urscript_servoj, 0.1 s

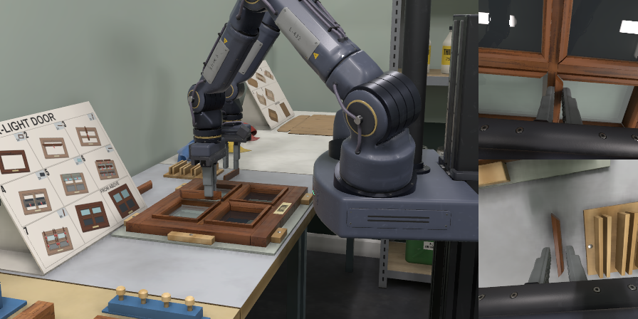R joints 24 37 -8 102 -23 33 94, 415 -408 41, 0 0 -100, 96 -27 0, 22. L joints -42 61 -12 92 -8 41 30, 423 -65 59, -3 1 -100, 21 98 0, 11. Torso joints 570. Base. Camera 200 1331 460, 11 -97 -22, -99 -11 -1
servoj([0.4251, 0.6427, -0.1391, 1.7816, -0.4020, 0.5738, 1.6406]) # right
rq_move(204) # right
servoj([-0.7374, 1.0683, -0.2103, 1.5977, -0.1404, 0.7197, 0.5222]) # left
rq_move(230) # left
set_torso([0.570])
set_base([0.000, 0.000, 0.0000])

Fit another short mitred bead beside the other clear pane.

servoj([0.4325, 0.6875, -0.1447, 1.7706, -0.4057, 0.5389, 1.6361]) # right
servoj([-0.7325, 1.0761, -0.2110, 1.6007, -0.1418, 0.7067, 0.5205]) # left
rq_move(255) # left
set_base([0.000, 0.000, -0.0001])
